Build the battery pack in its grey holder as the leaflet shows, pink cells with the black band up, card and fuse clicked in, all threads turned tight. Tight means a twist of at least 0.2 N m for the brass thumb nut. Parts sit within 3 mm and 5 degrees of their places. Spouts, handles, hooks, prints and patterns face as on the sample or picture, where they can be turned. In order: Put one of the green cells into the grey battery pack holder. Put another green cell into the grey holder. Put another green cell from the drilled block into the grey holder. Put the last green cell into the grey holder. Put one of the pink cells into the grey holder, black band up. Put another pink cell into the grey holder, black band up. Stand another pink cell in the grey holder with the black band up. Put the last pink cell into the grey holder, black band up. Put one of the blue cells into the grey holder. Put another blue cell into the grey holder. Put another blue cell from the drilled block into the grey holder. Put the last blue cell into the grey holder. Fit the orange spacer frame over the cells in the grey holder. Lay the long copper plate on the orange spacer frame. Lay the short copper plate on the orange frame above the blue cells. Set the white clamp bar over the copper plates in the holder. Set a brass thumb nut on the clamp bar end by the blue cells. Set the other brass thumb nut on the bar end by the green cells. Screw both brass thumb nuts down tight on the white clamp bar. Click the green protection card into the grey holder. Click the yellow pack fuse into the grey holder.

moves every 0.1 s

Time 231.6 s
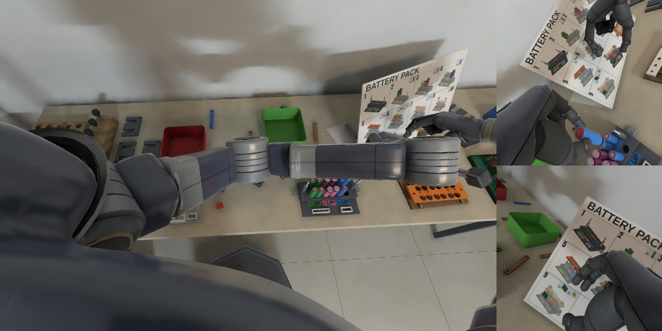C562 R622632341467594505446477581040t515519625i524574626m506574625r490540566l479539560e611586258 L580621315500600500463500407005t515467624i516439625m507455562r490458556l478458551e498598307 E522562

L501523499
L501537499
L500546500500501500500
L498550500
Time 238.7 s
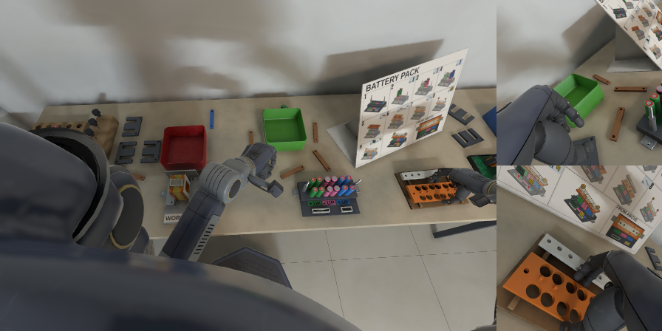C562 R657667316500600500492500600058t515510625i524583626m506583625r490540566l479539560e610600236 L515640324532594510462523410011t516471624i515435625m506457574r490460566l479461559e450621231 E522562

R499509499t500504500i500496500m500495500
Rt500499500i500495500m501500500
Rt500501500i500500499m500499500
Rt500510499i500497499m500496499r500500498l500500498
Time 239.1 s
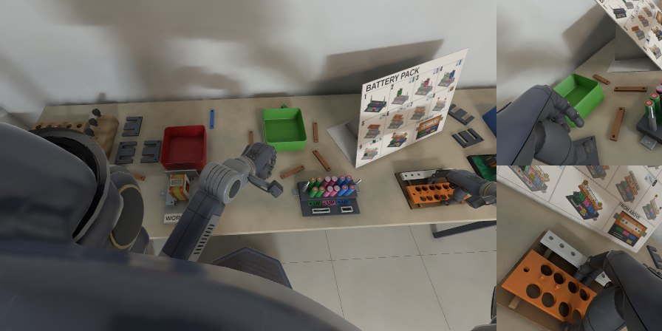C562 R657669316500600500492500600058t515509625i524582625m506582625r490540566l479539560e609601237 L515640324532594510462523410011t516471624i515435625m506457574r490460566l479461559e450621231 E522562

Rt501519498i499494499m500492498r500500497
Rt501523497i499490500m500489498l501500497
Rr500500497l501501497
Rt501523496i499488499m500487497r500500497
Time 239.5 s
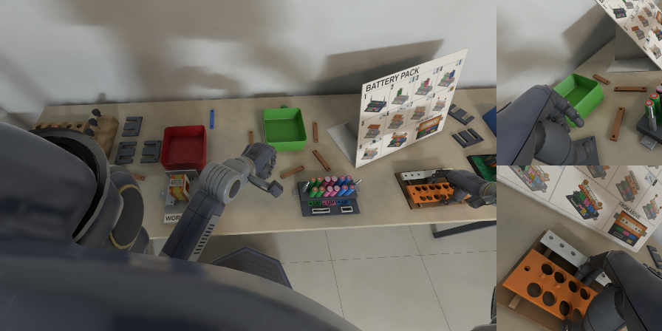C562 R657669316500600500492500600054t515512624i524581626m506581625r490540563l479540557e609601237 L515640324532594510462523410011t516471624i515435625m506457574r490460566l479461559e450621231 E522562

Rr500500497l501500498
Rr500500497l500500498 Lt499505501i500494501m500500504
Lt499517502i500481502m499496521
Ri499489499m499488498r500500497l500500498 Lt499530501i502470501m499473543
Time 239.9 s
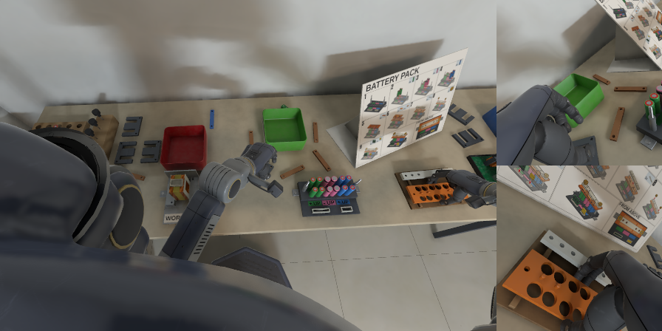C562 R657669316500600500492500600054t515512624i524581625m507581625r491540560l479540554e609601237 L515640324532594510462523410026t515481626i516423627m505457586r490460566l479461559e450621231 E522562

Lt500534498i506469499m499448546
Rt502523497r500501498l500501498 Lt501526497i505479497m501446530
Li506488497m501463509
Lm501481500
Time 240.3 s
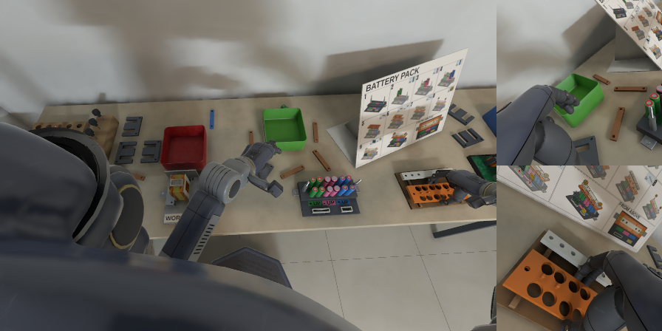C562 R657669316500600500492500600054t515512624i523581625m506581625r491541557l479541552e609601237 L515640324532594510462523410096t515511623i522395625m506401625r490460566l479461559e450621231 E522562

Rr499501499l500501499
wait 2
Rr500502499
Lt500496501i500503501m500502500
R499492499 L498500499t500485501i500514501m500510500
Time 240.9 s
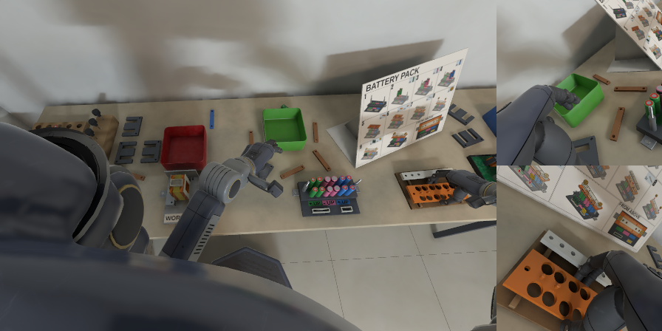C562 R657669316500600500492500600054t515512624i523581625m506581625r490542556l478542551e609601237 L515640324532594510462523410096t515511623i524394624m506395625r490460566l479461559e450621231 E522562

R499481499 L497500499t500484501i500516501m500512500
R497468500e507494488 L496499499t499487500i500513500m500512500
R494458500e508492485 L495499499t499488500i500512500m500512500
R484458500e504496482 L494500499t499486500i500513500m501512500
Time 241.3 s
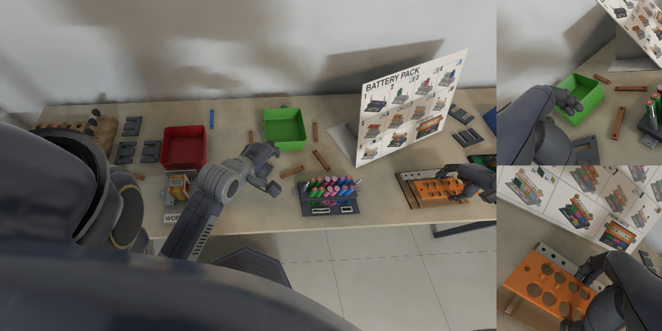C562 R656657316500600500492500600054t515512624i523581625m506581625r490543556l478542551e611599231 L514640324532594510462523410069t515494624i523412625m506409625r490460566l479461559e450621230 E522562

R471467500 L493500499t500487500i500513500m501512500
R458480500 L493500499t500495500i500505500m500512500
R451491501 L492500499t500498500i500504500m500505500
R447497501 L492499499t500498500m500505500
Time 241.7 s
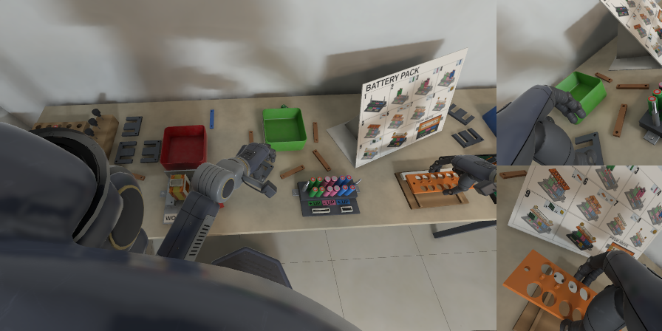C562 R640647316501600500492500600054t515512624i523581625m506581625r490543556l478542551e608603223 L511640324532594510462523410045t515483624i524423625m506423625r490460566l479461559e450620229 E522562

R446498501500501501500e484516487 L492499499t500498500m500501500
R446498501e485514489 L492500499t500501500
R447498501e483515493 L492500499t500498500i500502500m500501500
R447499501500500500500e482515496 L492500499t500499500i500501500
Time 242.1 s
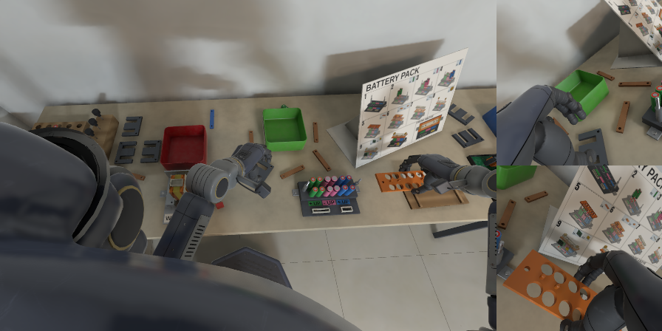C562 R617647317500600500493500600054t515512624i523581625m506581625r490543556l478542551e600611218 L508640323532594510462523410043t515482624i523425625m506424625r490460566l479461559e450619227 E522562

R447499501e482514498 L493500499t501495500i500502500m500502500
R446498501500501500500e482514500 L494500499t500499500i500499500m500501500
R447498501 L494499499
R447499501t500523497 L495499499i500499500
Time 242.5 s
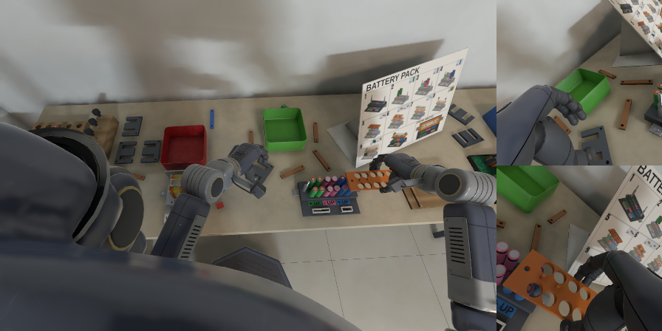C562 R594646318500600500494500600054t515512624i523581625m506581625r490543556l478542551e592617218 L506640323532594510462523410039t515480624i523426625m506426625r490460566l479461559e450618226 E522562

R447499501 L496500499t500501500
R449499501
R452499501 L498500500
R463500500e489506506
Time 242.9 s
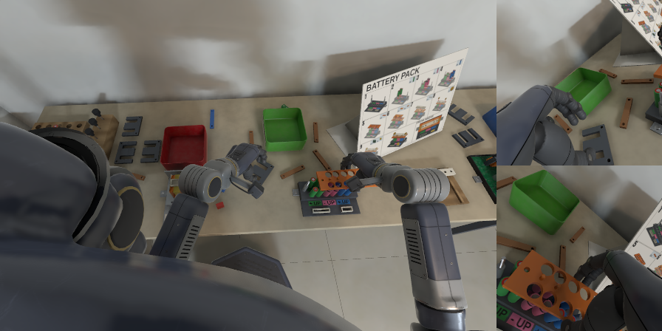C562 R572646319500600500494500600054t514512625i523581625m506581625r490543556l478542551e583622221 L505640323532594510462523410040t515480624i523425625m506426625r490460566l479461559e450618226 E522562

R476502500e493503503 L499499499
R488503500500501501500e495502501
R496501499
R500500499500500500500
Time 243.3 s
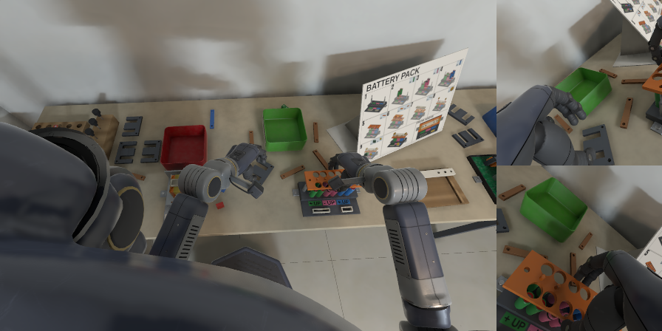C562 R565647319500600500495500600054t514512625i523581625m506581625r490543556l478542551e581623221 L505640323532594510462523410040t515481624i523425625m506426625r490460566l479461559e450618225 E522562

R500499499
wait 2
Rt502523496
R500500499
hold
R500500499
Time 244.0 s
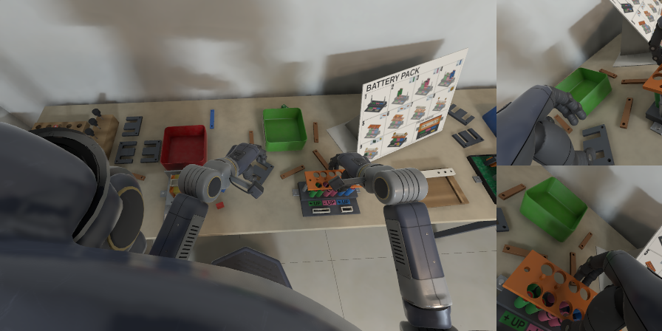C562 R565647319500600500495500600054t515512624i523581625m506581625r490543556l478542551e581623221 L505640323532594510462523410040t515481624i523425625m506426625r490460566l479461559e450618226 E522562

hold
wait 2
R499502500
R499504500499501500500
R500505500
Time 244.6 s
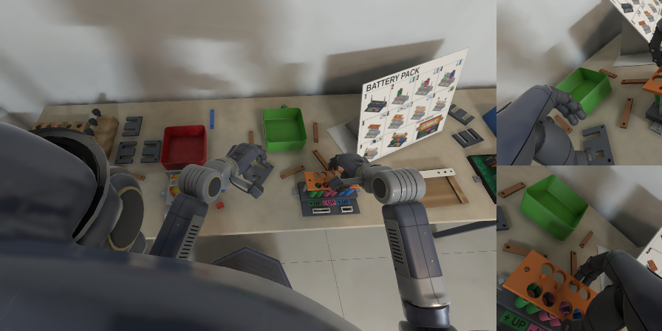C562 R565649319500600499496501600054t515512624i523581625m506581625r490543556l478542551e581624221 L505640323532594510462523410040t515481624i523425625m506426625r490460566l479461559e450618226 E522562

R500505500
R499505499
R499504499
R499504499 L499500499
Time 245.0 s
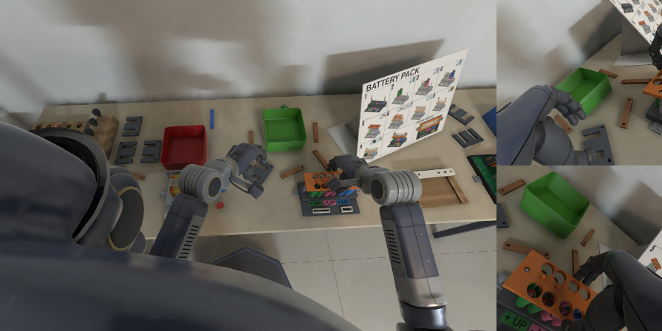C562 R566651319500600499496501600054t515512624i523581625m506581625r490543556l478542551e580624221 L505640323532594510462523410040t515481624i523425625m506426625r490460566l479461559e450618226 E522562

R499505499
R500505499
R500505499
R499505499
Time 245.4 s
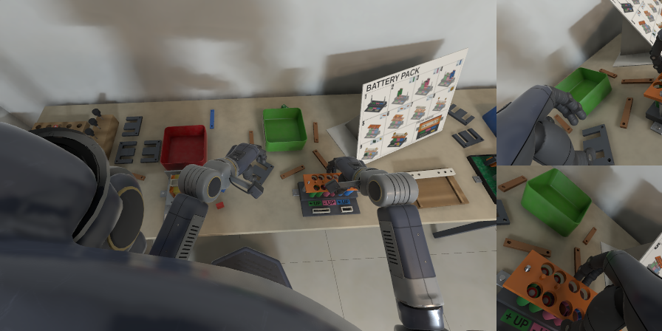C562 R566654319500600499496501600054t515512624i523581625m506581625r490543556l478542551e579624220 L505640323532594510462523410040t515481624i523425625m506426625r490460566l479461559e450618225 E522562

R499504499
R499504500
R499505500
R500505499
